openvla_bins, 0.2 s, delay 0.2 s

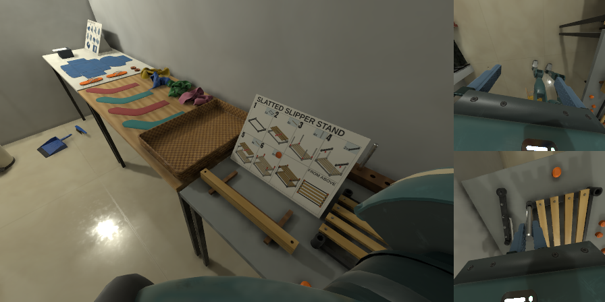R 707 212 390, 0 74 67, -70 49 -53, 15. L -447 119 261, 0 74 67, 90 -29 32, 110. Base. Camera 1416, 0 -74 -67

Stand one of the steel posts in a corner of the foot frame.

128 135 134 128 128 128 16 128 128 128 128 128 128 255 128 128 128
